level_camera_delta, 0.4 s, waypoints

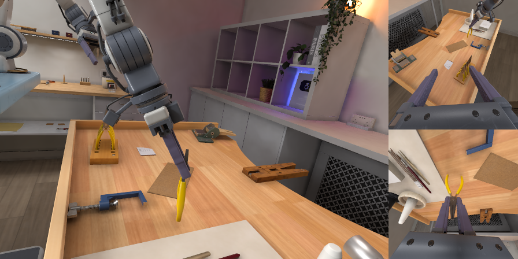R 8 203 415, 50 87 4, -7 0 100, 16. L -314 34 836, 64 63 -45, -54 -5 -84, 80. Camera 321, 4 27 96, 99 -14 0

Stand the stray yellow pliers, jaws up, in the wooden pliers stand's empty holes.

R468472528497471507484 L500500500
